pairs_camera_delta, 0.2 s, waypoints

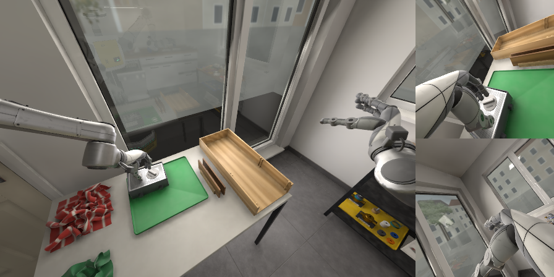R 394 -85 429, -29 -47 84, 87 -50 3, 104, tips 9 -10 133, 25 112 135, 7 113 135, -11 113 131. L -286 148 661, 0 77 64, -26 62 -74, 43, tips 14 -21 134, 26 -80 136, 7 -80 135, -11 -43 71. Base. Camera 720, 0 -77 -64

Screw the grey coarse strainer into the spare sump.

done
